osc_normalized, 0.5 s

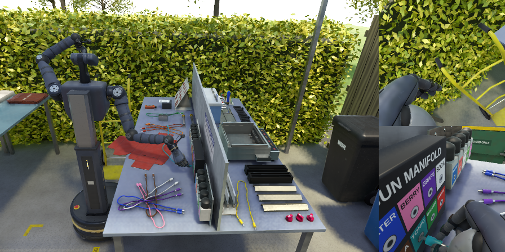R -320 -742 60, 6 -59 -81, -100 -10 0, 0, tips 17 37 124, 16 57 125, 6 45 63, -10 43 56, -22 42 51. L 529 143 590, 0 0 -100, -100 0 0, 96, tips 15 12 123, 21 -106 124, 4 -106 125, -13 -107 122, -28 -104 102. Base. Camera -1731 -629 1081, 89 -7 -45, -6 -100 4

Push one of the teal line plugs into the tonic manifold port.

[0.006, -0.021, 0.000, 0.000, 0.000, -0.073, 1.00, -0.006, -0.001, 0.006, 0.000, 0.000, 0.000, 0.000, 0.000, 0.000, 0.000, 0.000, 0.000, 0.000, 0.000, 0.000, 0.000, 0.000, 0.000, 0.000, 0.000, 0.000, -1.00, 0.000, 0.000, 0.000, 0.000, 0.000, 0.000, 0.000, 0.000, 0.000, 0.000, 0.000, 0.000, 0.000, 0.000, 0.000, 0.000, 0.000, 0.000]
